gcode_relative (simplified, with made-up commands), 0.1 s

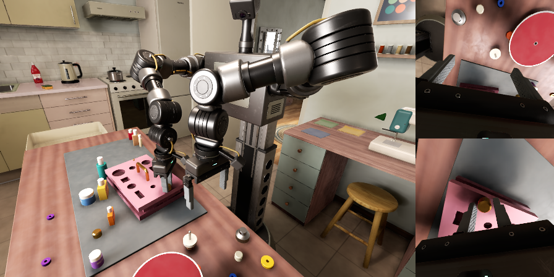R 497 40 928, 0 0 -100, 77 64 0, 33. L 500 270 1042, 0 0 -100, 100 0 0, 110. Base. Camera 788 588 1413, -60 -67 -43, -75 66 2

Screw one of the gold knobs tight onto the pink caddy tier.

T1 G91 G1 X0.5 Y0.4 Z-0.2 A0.0 B0.0 C9.3 S32.9
